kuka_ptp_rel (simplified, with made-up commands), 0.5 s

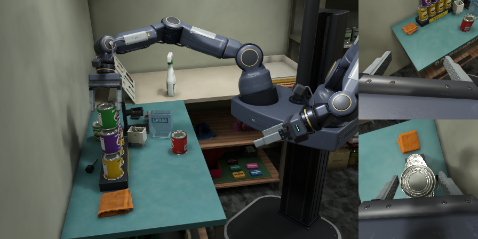R joints 47 56 62 55 135 -69 -50, 641 -389 275, 35 34 -87, 70 -71 0, 83. L joints 18 21 0 121 69 43 26, 457 151 283, 44 -74 -51, -90 -37 -24, 110. Torso joints 561. Base. Camera 1189 619 766, -60 -67 -44, -73 68 -4

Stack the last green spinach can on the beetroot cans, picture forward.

R: PTP_REL {A1 2.90, A2 -5.22, A3 0.32, A4 -0.38, A5 1.13, A6 -1.58, A7 6.17}
